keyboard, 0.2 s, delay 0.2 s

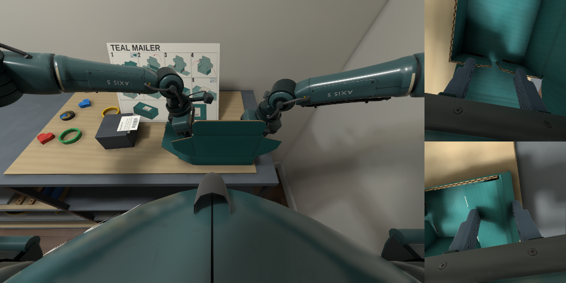R 125 438 363, -24 96 15, 97 23 3, 46. L -62 423 350, 22 98 -4, 0 -5 -100, 56. Base. Head 0 52. Camera 510, 0 79 62, 100 0 0

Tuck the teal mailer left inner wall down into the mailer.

R> d4 f11 w5 i9 e1 l2 x19
